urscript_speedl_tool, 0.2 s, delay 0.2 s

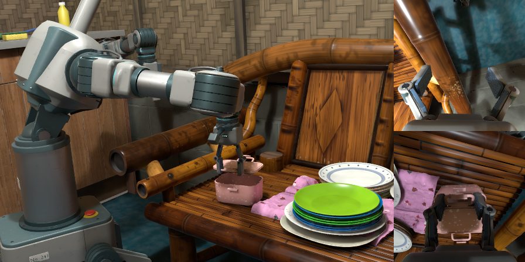R 65 456 1278, 0 100 0, -89 0 45, 52. L -189 297 1643, 0 100 0, -48 0 88, 96. Base. Camera 577, -2 25 97, 100 7 0

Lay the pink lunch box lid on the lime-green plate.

speedl(in_tool([0.036, -0.163, -0.030, 0.00, 0.00, 0.00]), a=5) # right
rq_move(137) # right
speedl(in_tool([0.000, 0.000, 0.000, 0.00, 0.00, 0.00]), a=5) # left
rq_move(0) # left
set_base([0.000, 0.000, 0.00])
